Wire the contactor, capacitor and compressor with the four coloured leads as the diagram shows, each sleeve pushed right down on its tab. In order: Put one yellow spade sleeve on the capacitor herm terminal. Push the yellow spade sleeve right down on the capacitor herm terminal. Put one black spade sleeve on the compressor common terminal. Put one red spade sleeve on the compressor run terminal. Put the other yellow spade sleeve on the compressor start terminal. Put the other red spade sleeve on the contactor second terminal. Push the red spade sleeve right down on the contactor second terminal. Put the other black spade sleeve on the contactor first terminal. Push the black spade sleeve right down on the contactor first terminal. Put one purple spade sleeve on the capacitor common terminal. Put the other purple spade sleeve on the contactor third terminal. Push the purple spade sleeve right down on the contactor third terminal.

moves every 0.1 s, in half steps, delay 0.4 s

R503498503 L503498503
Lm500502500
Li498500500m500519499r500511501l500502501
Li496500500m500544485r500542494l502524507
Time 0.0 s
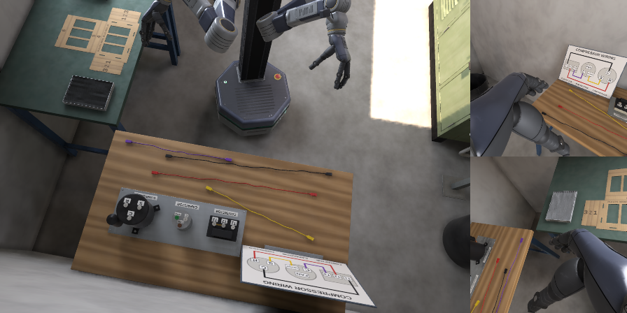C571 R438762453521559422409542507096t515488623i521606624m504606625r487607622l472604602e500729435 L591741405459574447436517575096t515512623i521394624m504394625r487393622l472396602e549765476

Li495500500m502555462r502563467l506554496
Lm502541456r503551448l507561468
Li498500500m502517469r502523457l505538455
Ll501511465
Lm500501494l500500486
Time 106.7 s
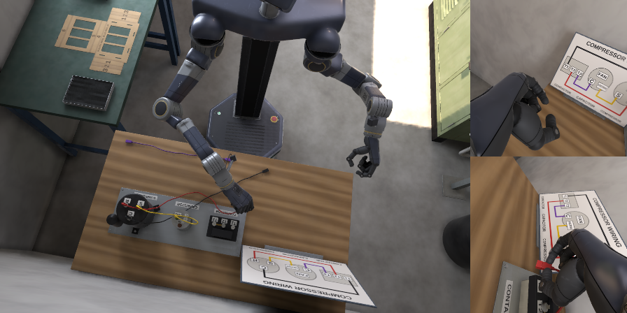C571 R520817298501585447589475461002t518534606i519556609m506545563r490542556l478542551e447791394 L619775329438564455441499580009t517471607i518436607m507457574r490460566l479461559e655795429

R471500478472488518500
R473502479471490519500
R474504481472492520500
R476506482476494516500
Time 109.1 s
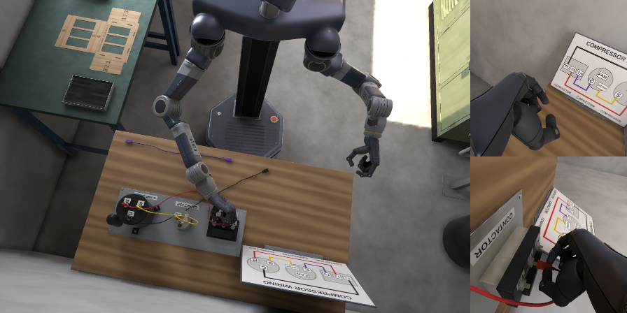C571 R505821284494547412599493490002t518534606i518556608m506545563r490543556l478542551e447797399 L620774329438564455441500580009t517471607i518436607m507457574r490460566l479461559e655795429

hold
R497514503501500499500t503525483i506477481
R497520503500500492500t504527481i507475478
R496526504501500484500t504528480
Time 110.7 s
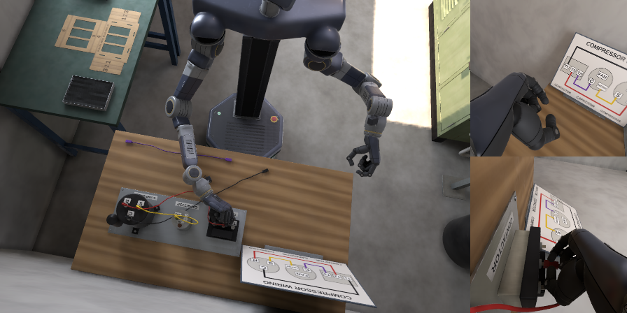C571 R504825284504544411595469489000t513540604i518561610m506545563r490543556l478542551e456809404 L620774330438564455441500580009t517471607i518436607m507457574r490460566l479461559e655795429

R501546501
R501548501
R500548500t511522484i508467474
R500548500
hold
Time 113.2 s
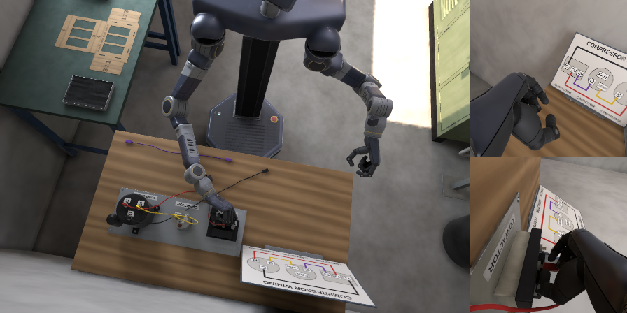C571 R505824284499545411597481489009t523528607i518563608m507543574r490540566l479539560e450803402 L619775329438564455441499580009t517471607i518436607m507457574r490460566l479461559e655795429

Rt495505499
Rt497503500
R500500503500500500500
hold
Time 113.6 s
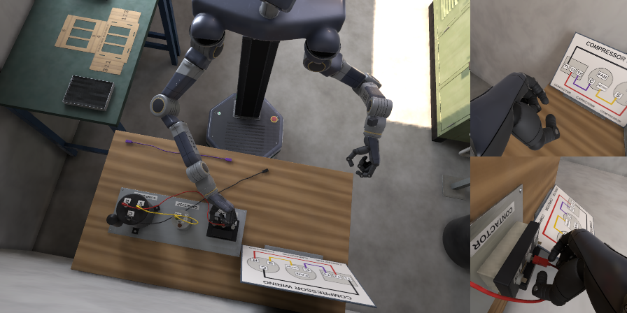C571 R504818284490544411599499488010t522527607i518563608m507543574r490540566l479539560e444791397 L619774329438564455441499580009t517471607i518436607m507457574r490460566l479461559e655795429

R500498503
hold
hold
R499498501499500501500t500504500i501494500
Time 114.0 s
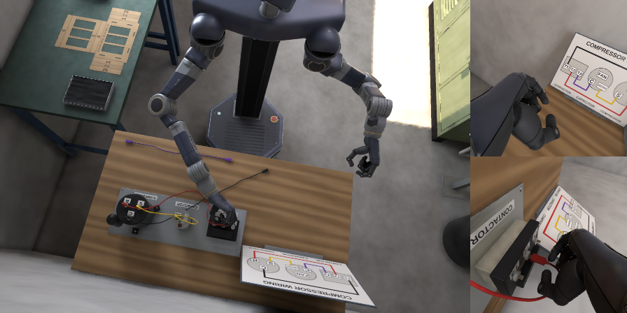C571 R504818283490544411599500488006t518531607i518563608m507543574r490540566l479539560e444791397 L619774329438564455441499580009t517471607i518436607m507457574r490460566l479461559e655795429

R499496501499502501500
Ri501494500
Rt500502499i500494499
Rt500502499i500494499
Rt500502500i501495499
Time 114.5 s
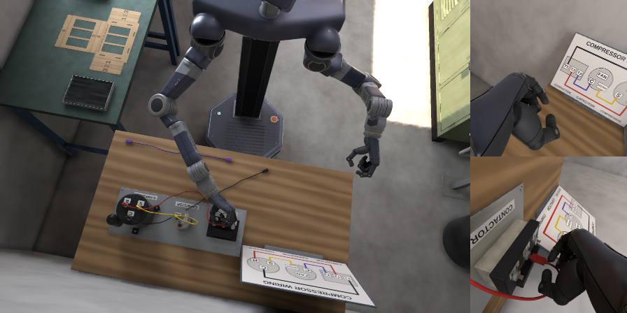C571 R504818283489544411599501488001t517534607i519558609m507543574r490540566l479539560e444791397 L619775329438564455441499580009t517471607i518436607m507457574r490460566l479461559e655795429

Rt500503500i501495499
Ri501495499
R500502500t500505500
R501506501t500502500
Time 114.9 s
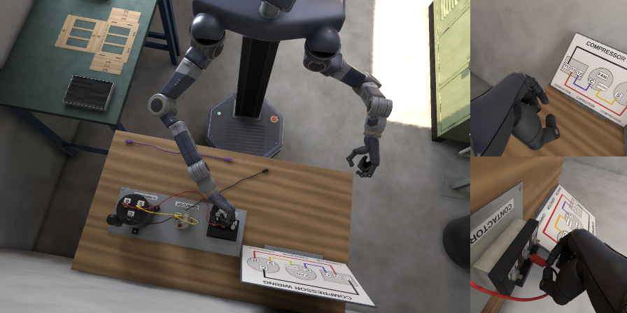C571 R504818283489544411599500488000t517536606i519553608m507543574r490540566l479539560e444791397 L619775329438564455441499580009t517471607i518436607m507457574r490460566l479461559e655795429

R499514504t502512493i502489492m500500498r500501499l500500499
R496522504t504522484i505480482m500500497r500500497l501500497
R494530503t506528477i507474475m500500497
R494536503t505526480i506476478m500500497r500500497l501500497
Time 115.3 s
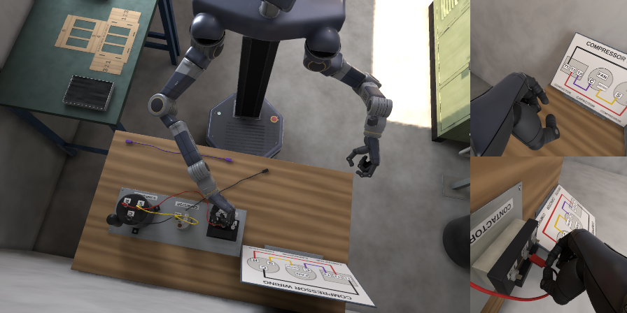C571 R504818283489544411599500487000t517538607i519552609m507543574r490540566l479539560e444791397 L619775329438564455441499580009t517471607i518436607m507457574r490460566l479461559e655795429

R494544503m500500497r500500497l501500497
R494550503m500500497
R494546503m500500497r500500497l500500498
Rm500500497l500500498
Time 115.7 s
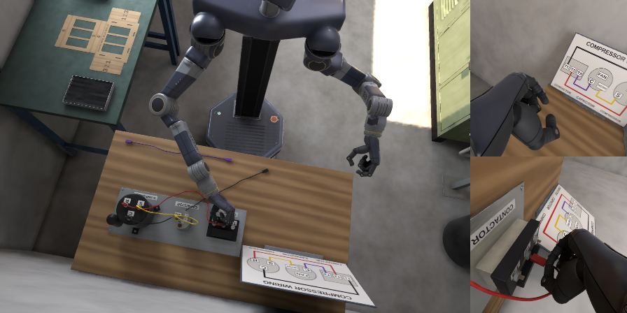C571 R504819284489542410599499488000t518541604i520550606m507543571r490540563l479539557e444792398 L620774330438564455441500580009t517471606i518436607m507457574r490460566l479461559e655795429

Rm500500497r500501497
Rm500500497l500501498
R494540503
R496534504m500501498r500501499
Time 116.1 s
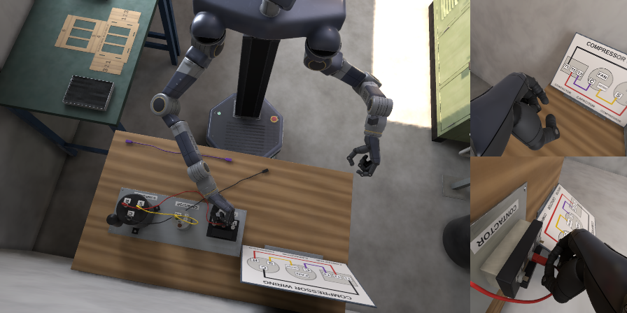C571 R504820283489542410599499487000t517542605i519551607m507543567r490540559l479539554e445793398 L620774330438564455441500580009t517471607i518436607m507457574r490460566l479461559e654795429

R497526503503500503500l500501499
R497518503501500501500m500501499r499501499
R497510503499500501500r499501499l500501499
R497502503l500501499
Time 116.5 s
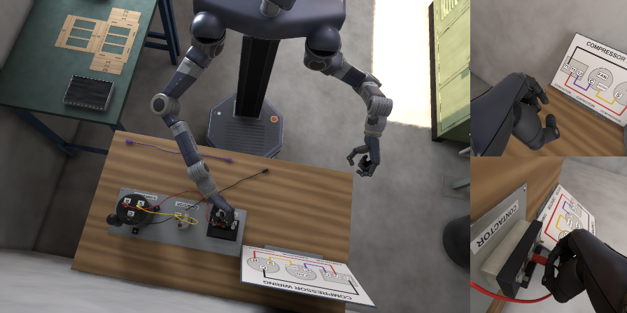C571 R504820283489542410599499487000t517543605i519551607m507544564r490541557l479540552e445793398 L620774330438564455441500580009t517471607i518436607m507457574r490460566l479461559e655795429

R499496504r500502499
R499496504497500500500
Ri507475477
hold
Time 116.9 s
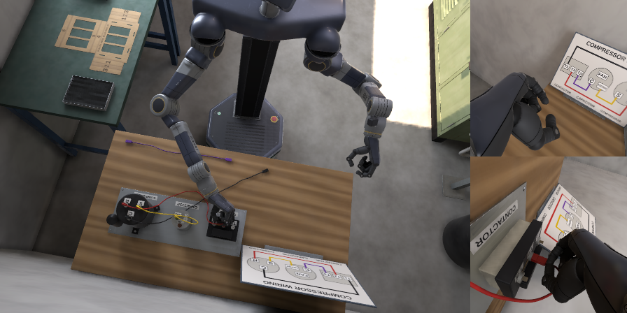C571 R504820283489542410599499487000t517543605i519551607m507545563r490542556l478541551e445793398 L619775329438564455441499580009t517471607i518436607m507457574r490460566l479461559e655795429

R497498503
hold
hold
hold
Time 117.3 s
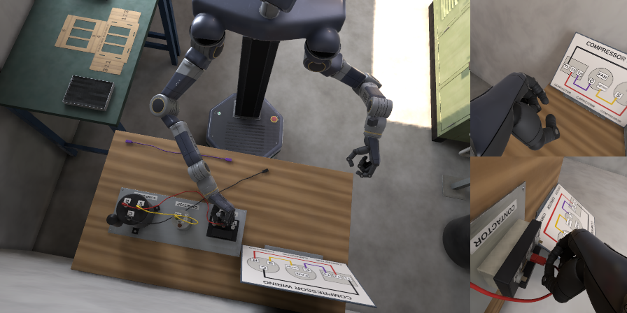C571 R504819283489542410599499487000t517543605i519551607m507545563r490543556l478542550e444793398 L619775329438564455441499580009t517471607i518436607m507457574r490460566l479461559e655795429

Rt503517487i504482485m500500502r500499502l500499501
Rt501502497i501498496m500499504r500499504l501499503
Rt500490502i498511500m499499509r500496507l501497506
Rt500487503i498513501m499500506r500498508l501498507
Rt500486503i498512501m500501504
Rt500494501m500500502
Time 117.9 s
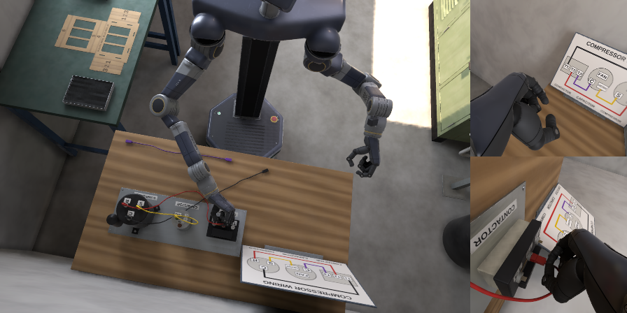C571 R504819283489541410599499487000t518542605i519551607m507544565r490542558l478541552e444793398 L620775329438564455441499580009t517471606i518436607m507457574r490460566l479461559e655795429

Rt500500499i500501500m500500502l500500501
Ri500498500m500500502r500500501l500500501
Rm500500502
R500498503
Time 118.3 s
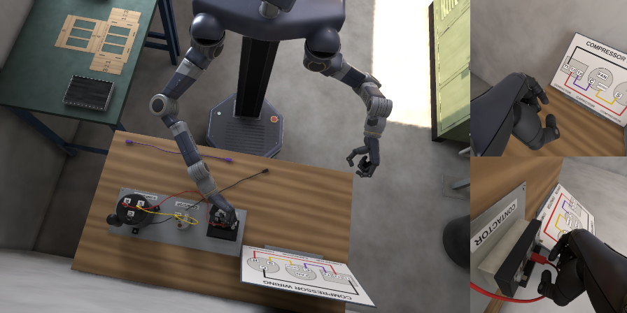C571 R504819283489541410599499487011t518529607i517565608m506544572r490540565l479539558e444793398 L619774329438564455441499580009t517471606i518436607m507457574r490460566l479461559e655795429

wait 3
R500498508t500499500i500501500e496494499
R502498516
R501496525
R502498538503500500500
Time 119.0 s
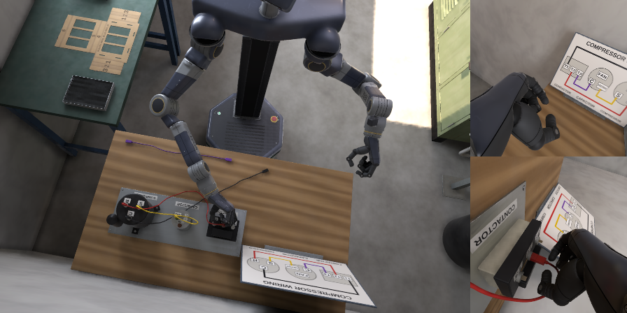C571 R504819283489541410599499487008t518531606i518563608m506544574r490540566l479539559e444793398 L619775329438564455441499580009t517471606i518436607m507457574r490460566l479461559e655795429

R505498549
R508498558501498499500
R510496554513500493500
R511496544524502487500
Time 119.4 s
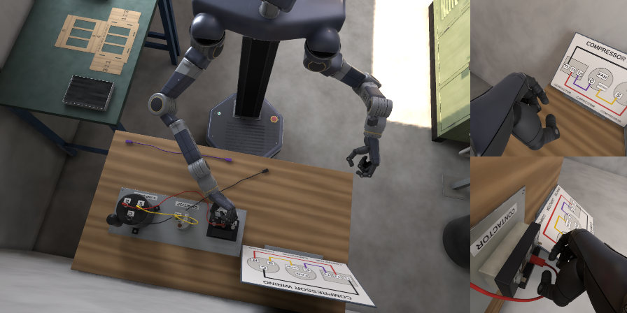C571 R504819287489542410599499487009t518530606i518564608m506544574r490540566l479539559e442794401 L619775329438564455441499580009t517471607i518436607m507457574r490460566l479461559e655795429

R514496535529504484500
R515498531532506484500
R518498531532506484500
R518498531532506484500
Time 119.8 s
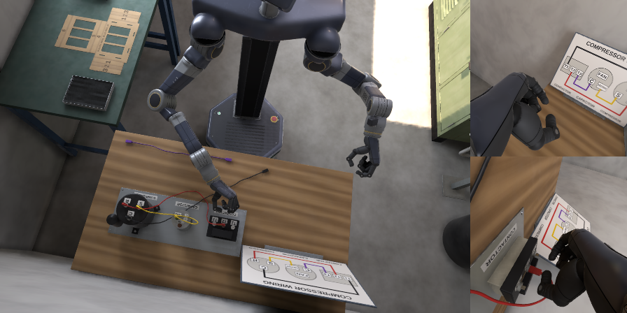C571 R507819299491548413599496487009t518530606i518564608m506544574r490540566l479539559e440799408 L619774329438564455441499580009t517471607i518436607m507457574r490460566l479461559e655795429

R518500531532508484500
R519500529532510484500
R520502531532510484500
R520502531532512487500
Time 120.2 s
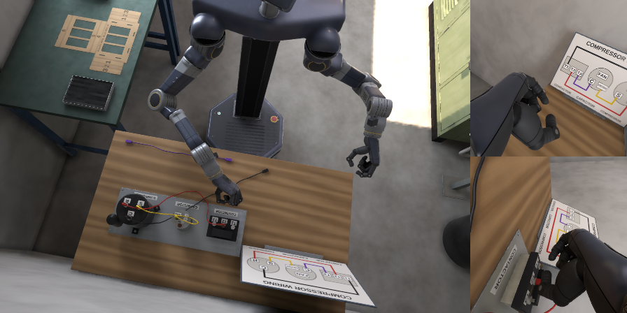C571 R510819306495568427597487481009t518530606i518564608m506544574r490540566l479539559e441799406 L619775329438564455441499580009t517471607i518436607m507457574r490460566l479461559e655795429

R522504529532512487500e507492484
R523504528529514487500e507492484
R522504529529516487500
R525504529529516487500
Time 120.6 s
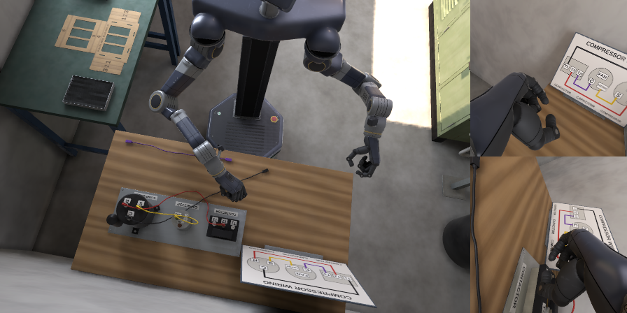C571 R515820313500585447593481469009t518530606i518564608m506544574r490540566l479539559e443798404 L619775329438564455441499580009t517471607i518436607m507457574r490460566l479461559e655795429

R525506529529516487500
R525508529528518488500
R523508528528520488500
R523508528527520487500
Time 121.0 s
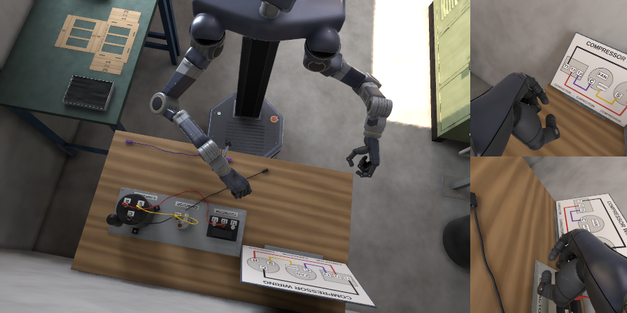C571 R521822320504594468587481455009t518530606i518564608m506544574r490540566l479539559e445798401 L619775329438564455441499580009t517471607i518436607m507457574r490460566l479461559e655795429

R525508529525520488500
R525510529522522488500
R523510528522524488500
R523510528521524487500
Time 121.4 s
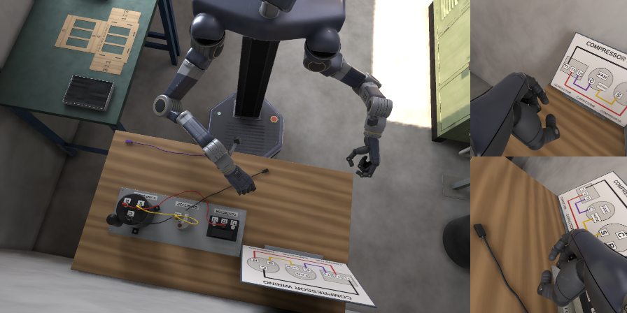C571 R527824326510599488578484439009t518530606i518564608m506544574r490540566l479539559e448799400 L619775329438564455441499580009t517471607i518436607m507457574r490460566l479461559e655795429

R525510529521524487500e511516508
R525512529519526485500e512518511
R525514526517526485500
R523514528517528485500
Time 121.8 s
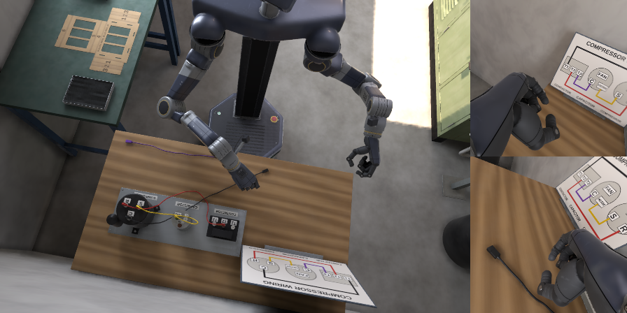C571 R533826333519598503564490424009t518530606i518564608m506544574r490540566l479539559e451803401 L619775329438564455441499580009t517471607i518436607m507457574r490460566l479461559e655795429

R523514528515528484500
R523516525512526484500
R522518524510522487500
R519518521507518490500
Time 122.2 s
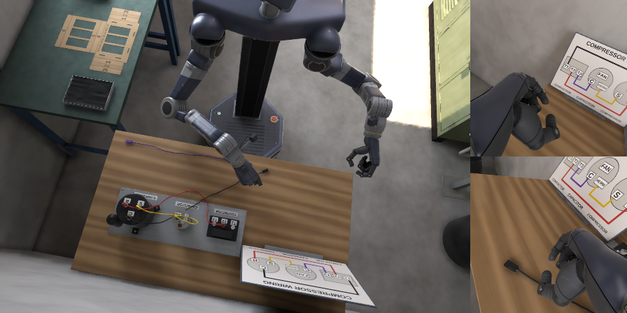C571 R539829339531594511547495412009t518530606i518564608m506544574r490540566l479539559e454808405 L619775329438564455441499580009t517471607i518436607m507457574r490460566l479461559e655795429

R513516515506510494500
R507512510501504499500
R503506506
R500502503
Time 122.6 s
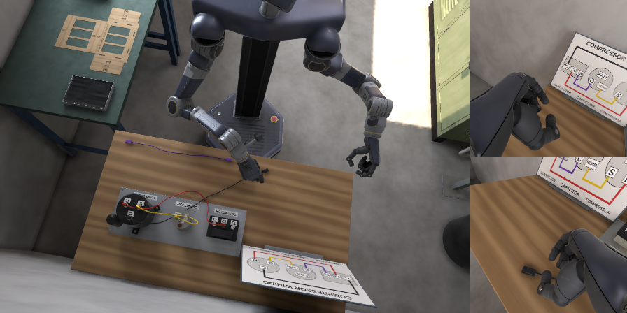C571 R545833344544589513529499404009t518530606i518564608m506544574r490540566l479539559e459815412 L620775329438564455441499580009t517471607i518436607m507457574r490460566l479461559e655795429

hold
hold
R506506503500492500500t500498500i500502500
R511512505500484500500
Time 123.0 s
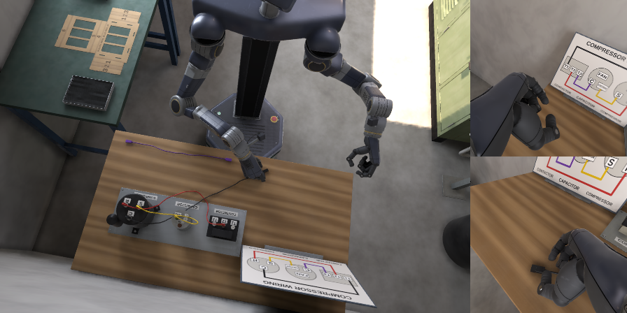C571 R547835345546588512526500403009t518530606i518564608m506544574r490540566l479539559e460817413 L620775329438564455441499580009t517471607i518436607m507457574r490460566l479461559e655795429

R510520504500482500500t500498500
R504526501500482500500e493492490
R501522501500488500500e494494494
R499514501e499500501
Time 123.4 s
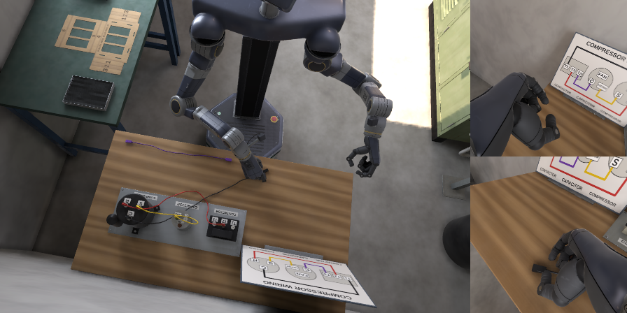C571 R548837346545588515532500405011t518528606i518566608m506544574r490540566l479539559e460816412 L620775329438564455441499580009t517471607i518436607m507457574r490460566l479461559e655795429

R499508504
hold
hold
Ri499500500
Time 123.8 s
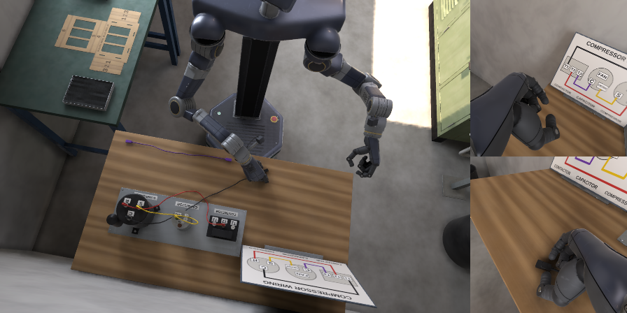C571 R549842346543588519540500408012t518528606i518566608m506544574r490540566l479539559e459815411 L619775329438564455441499580009t517471607i518436607m507457574r490460566l479461559e655795429

Rt500504500i500496500
Ri500495500
Rt500504500
Ri501495500
Rt500502500i501495500
hold
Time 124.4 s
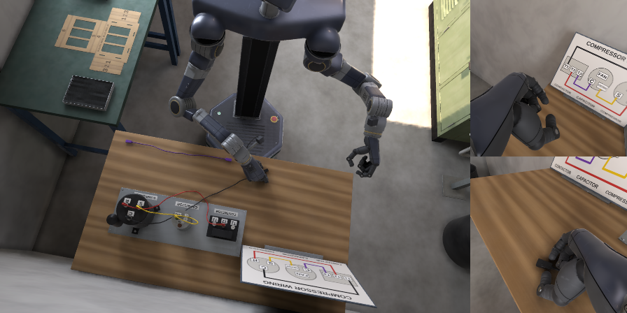C571 R549842346543588519540500408008t518530606i518564608m506544574r490540566l479539559e459815411 L620775329438564455441499580009t517471607i518436607m507457574r490460566l479461559e655795429

Rt499503500i500496500
Ri500496500
Rt500499500i500499500
Rt500501498i500498498m500500498r500500498l500501499
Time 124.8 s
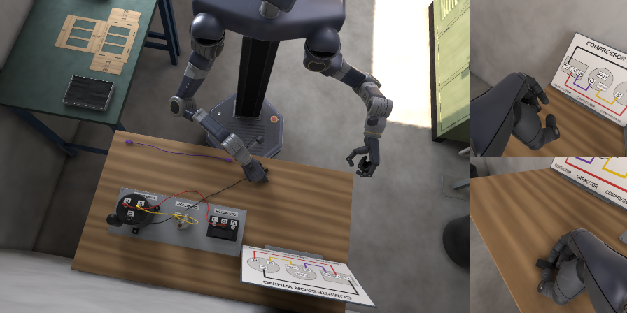C571 R549842346543588519540500408003t518533606i519559607m506544574r490540566l479539559e459815411 L619775329438564455441499580009t517471606i518436607m507457574r490460566l479461559e655795429

Rt501503498i501497498m500500497r500500497l501500497
Rm500500497l501501497
Rt500503499i501496499m500500497r500500497
Rm500500497r500500497l501500498
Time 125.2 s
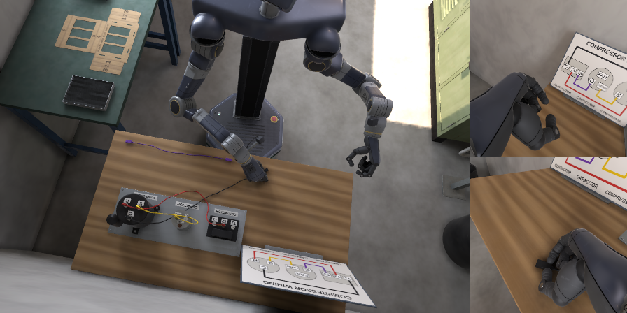C571 R549842346543588519540500408003t518533606i519557607m506544574r490540566l478539559e459815411 L620775329438564455441499580009t517471607i518436607m507457574r490460566l479461559e655795429

Rm500500497l500500498
Rt500505498i501494497m500500497r500500497l500500498
R500494503t501512494i502488493m500500497l500501498
R499488501t502519488i504481487m500500497r500501498
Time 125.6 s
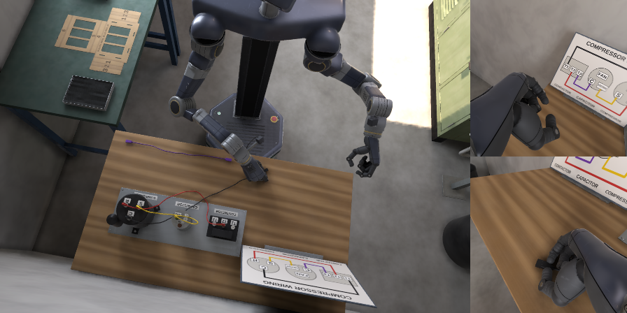C571 R549842346543588519540500408001t518534606i519557607m506544570r490540562l479540556e459815412 L619775329438564455441499580009t517471607i518436607m507457574r490460566l479461559e655795429

R496478496499498499500m500500497r500501498l500501498
R493470490t501516491i503484490m500500497r500501497l500501498
R488468480492492500500t500512494i502488493
R482470472480482503500t500510495i502489494m500501498l500501498
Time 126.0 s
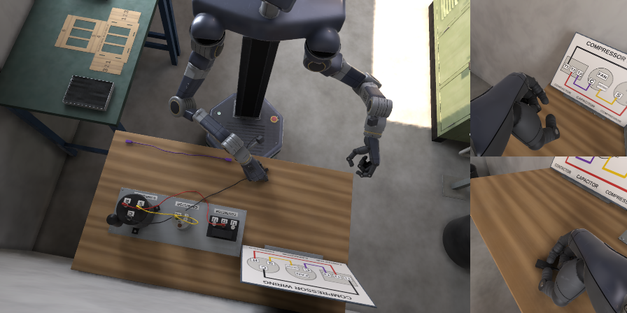C571 R549841346543588519540500408001t518534606i518557608m506544566r490540559l479540553e459815411 L620775329438564455441499580009t517471607i518436607m507457574r490460566l479461559e655795429

R478472468476478505500r499501499l500501499
R479476467473478505500
R479478467472480506500
R478478465470480508500t502512494i502488493r500501500e484476485
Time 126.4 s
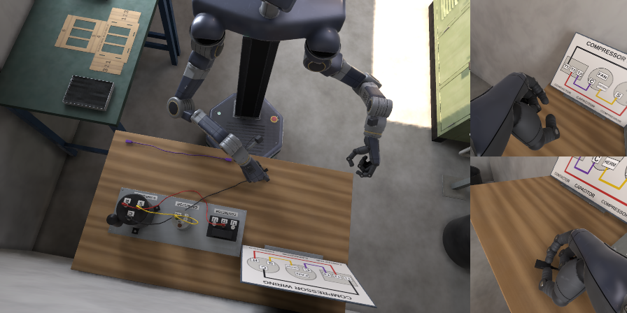C571 R547835342541590516547494412001t517534606i524556608m506544563r490541557l478541551e457812407 L620775329438564455441499580009t517471607i518436607m507457574r490460566l479461559e655795429

R478480465470482508500t502511494i502489493e483476486
R477482467470482508500t502512494i502488492
R477482467469484509500t502514493i502486491m500500501
R477482464468486511500t502511494i502489493r500501499
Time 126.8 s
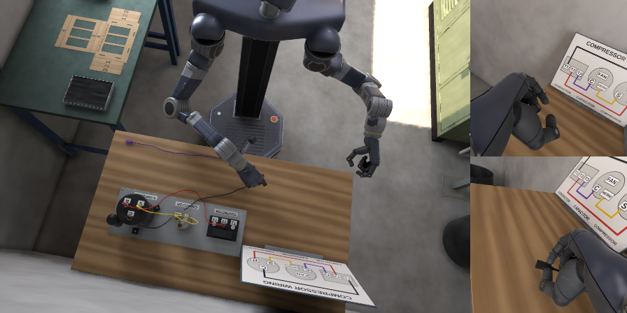C571 R542830333534594502561480423001t517534606i519557609m506545562r490542556l478542551e454807404 L620775329438564455441499580009t517471607i518436607m507457574r490460566l479461559e655795429

R478484465469488512500
R478484465469488512500
R478484465469488512500
R478486465469490515500
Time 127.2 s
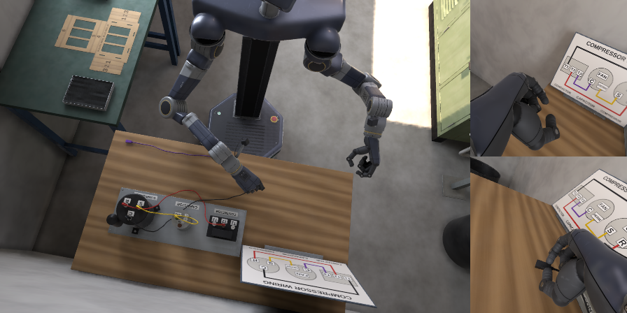C571 R537826324528595484572469438001t517534606i519557609m506545563r490543556l478542551e451804402 L619775329438564455441499580009t517471607i518436607m507457574r490460566l479461559e655795429

R477486464469494518500
R479486464469494518500
R479488464471494516500
R478490465471494519500e493484490
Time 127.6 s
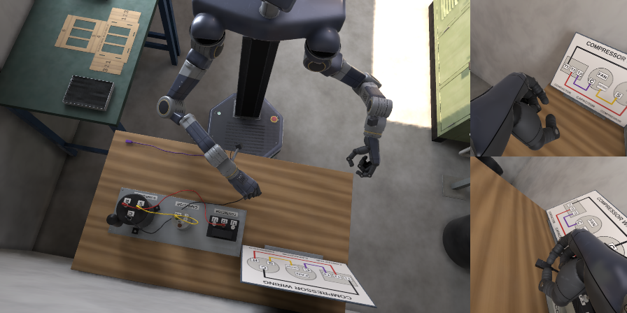C571 R532823315520591464580464452002t518534606i518557608m506545563r490543555l478542550e449801401 L619775329438564455441499580009t517471607i518436607m507457574r490460566l479461559e655795429

R478490465469496520500
R478490462471496522500
R479490464472498523500
R479492464472498523500
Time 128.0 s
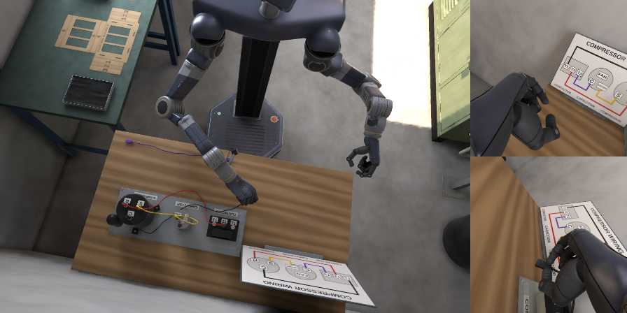C571 R527820306509583445587467464002t518534606i518557608m506545563r490543555l478542550e448799399 L619775329438564455441499580009t517471607i518436607m507457574r490460566l479461559e655795429

R479494464474498525500
R479494464475500526500
R481496465478500526500
R482498466478500526500
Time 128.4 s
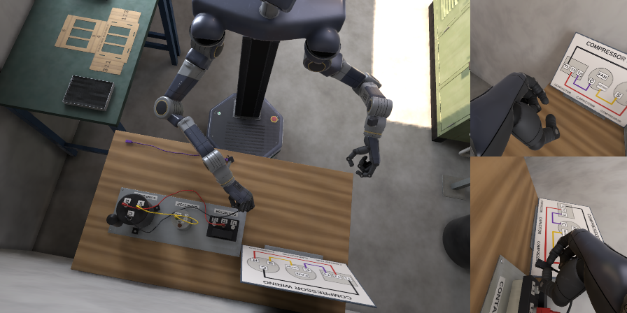C571 R522818297497570429593476473002t518534606i519557608m506545563r490543555l478542550e448796397 L619775329438564455441499580009t517471607i518436607m507457574r490460566l479461559e655795429

R482500469481500523500
R484504473486500517500
R487506479493502510500
R491506489
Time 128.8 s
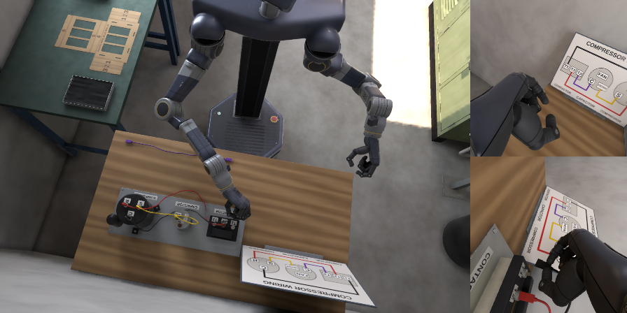C571 R517817288485555418597491476002t518534606i519557608m506545563r490543555l478542550e450794395 L619775329438564455441499580009t517471607i518436607m507457574r490460566l479461559e655795429

R497502497
hold
hold
hold
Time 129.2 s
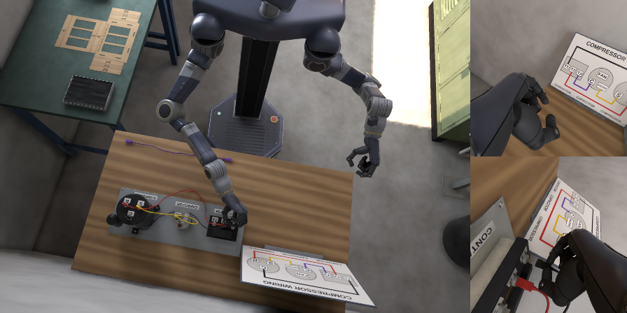C571 R514818283480548415597498476002t518534606i519557608m506545563r490543555l478542550e452793393 L619775329438564455441499580009t517471607i518436607m507457574r490460566l479461559e655795429

R499502501500500506500
R501504501499500510500
R503504503497500511500
R502504504499500510500
R500504503
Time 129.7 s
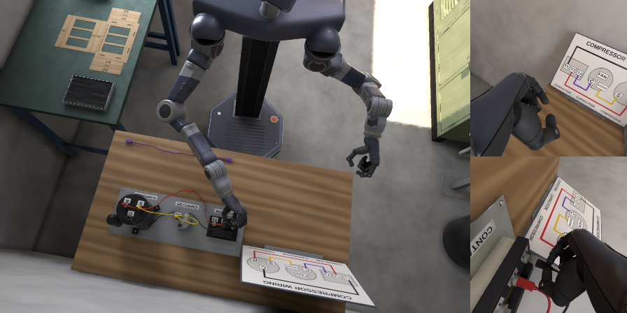C571 R514819282479548415597500476002t518534606i519557608m506545563r490543555l478542550e452793392 L619775329438564455441499580009t517471607i518436607m507457574r490460566l479461559e655795429

R500504503
R500504503
R499504501
R496508502
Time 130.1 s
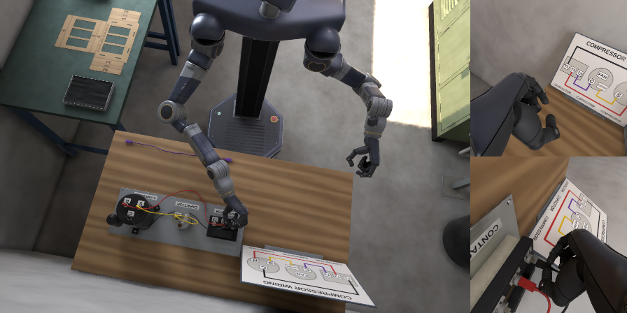C571 R514820282476546414597506476002t518534606i519557608m506545563r490543555l478542550e453793392 L620775329438564455441499580009t517471607i518436607m507457574r490460566l479461559e655795429

R493512502t501512494i503488492
R490514502501500501500t501514493i503486491
R490516502501500501500t502516491i504484489
Rt502518489i504482487
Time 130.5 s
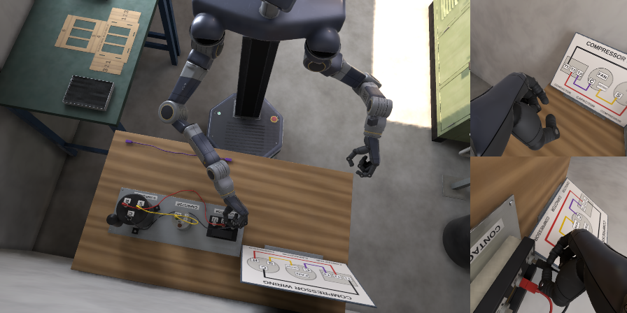C571 R515821282476545414597506476002t518534606i519557608m506545563r490543555l478542550e453794392 L620775329438564455441499580009t517471607i518436607m507457574r490460566l479461559e655795429

Rt503520488i505481486
Rt503522486i505479483
hold
R490516502t503525483i506476480
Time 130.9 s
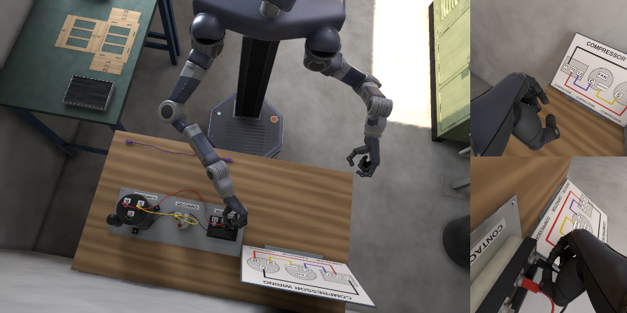C571 R514821282477545414597506477002t518534606i518557608m506545563r490543555l478542550e453794392 L620775329438564455441500580009t517471607i518436607m507457574r490460566l479461559e655795429

R490520502501500496500t504527481i507475478
R487526502498502490500t504528480i507474477
R487532502500502489500
R489538503501500487500t504528479i507474478
R487544502501500487500
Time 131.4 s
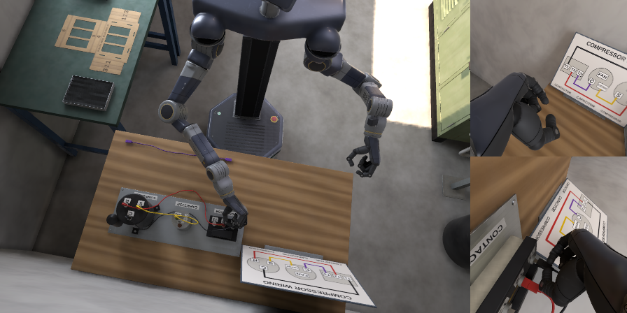C571 R514821282477545414597505477001t518534606i518557608m506545563r490543555l478542550e453794392 L620775329438564455441499580009t517471607i518436607m507457574r490460566l479461559e655795429

R486544500501502490500
R486532500501502496500
R487530502t507524482i507471476
R489530500504502501500
